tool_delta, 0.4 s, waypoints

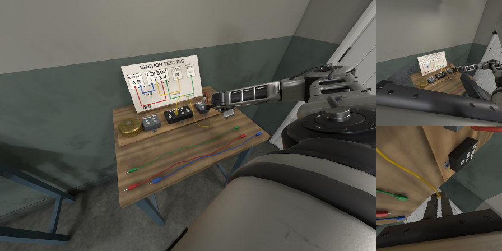R 228 417 543, 50 64 59, -27 -53 80, 11. L -224 -44 42, 21 18 96, 96 17 -24, 110. Base. Head -40 45. Camera 502, 0 71 71, 100 0 0

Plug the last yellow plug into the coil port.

R507529469489522550489 L500500499 B500500500
